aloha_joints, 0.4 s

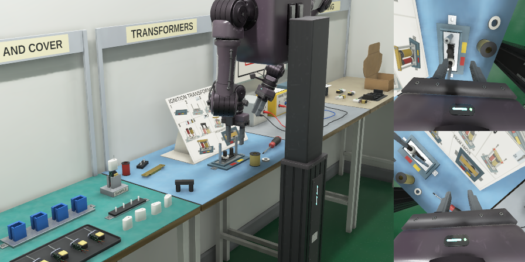R joints -38 97 -25 120 -8 -7 53, 286 -312 162, 27 33 -91, 77 -63 0, 40. L joints 0 5 -53 92 -51 -86 15, 236 -66 100, 0 -1 -100, -100 0 0, 53. Torso joints 945. Base. Camera -913 1665 774, 59 -75 -29, -79 -61 -1
[0.001, 0.094, -0.932, 1.607, -0.891, -1.496, 0.255, 0.48, -0.659, 1.691, -0.430, 2.099, -0.146, -0.121, 0.920, 0.36, 0.945, 0.000, 0.000, 0.000]

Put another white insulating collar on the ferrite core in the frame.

[0.090, 0.002, -1.239, 1.453, -0.713, -1.443, 0.377, 0.48, -0.659, 1.690, -0.429, 2.100, -0.148, -0.122, 0.921, 0.36, 0.945, 0.000, 0.000, 0.000]
